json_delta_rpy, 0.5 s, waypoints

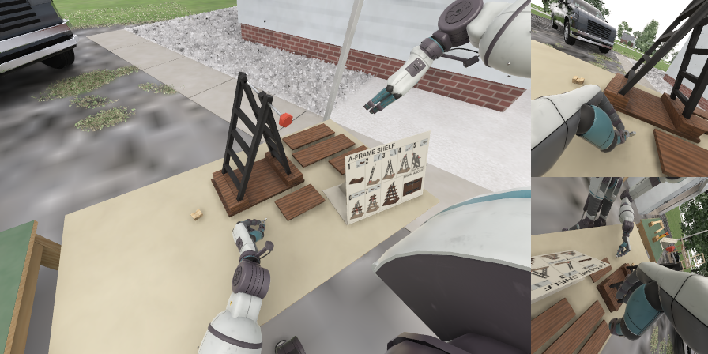R 530 -689 1119, 49 -8 -87, -22 95 -21, 44, tips 21 25 153, 29 90 155, 6 90 154. L 478 -180 768, 35 -71 -61, -90 -44 0, 0, tips 21 -47 152, 25 -67 155, 9 -54 79. Base. Head -29 50. Camera 164 -37 1473, 56 -31 -77, -48 -88 0

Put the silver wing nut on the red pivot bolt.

{"right": {"position": {"x": 0.0, "y": 0.4, "z": 0.3}, "thumb": {"thumb_x": 0.0, "thumb_y": -0.1, "thumb_z": 0.7}, "index": {"index_x": 0.5, "index_y": 1.0, "index_z": 0.0}, "middle": {"middle_x": 0.0, "middle_y": 0.1, "middle_z": 0.0}}, "left": {"position": {"x": -0.3, "y": 0.1, "z": 30.2}, "rotation": {"roll": 0.0, "pitch": 0.1, "yaw": -0.5}, "thumb": {"thumb_x": 1.3, "thumb_y": -10.1, "thumb_z": -3.3}, "index": {"index_x": 1.5, "index_y": 9.0, "index_z": -3.5}, "middle": {"middle_x": 0.0, "middle_y": -1.9, "middle_z": -0.5}}, "base": {"forward": 0.0, "left": -0.2, "turn_left": 0.0}}
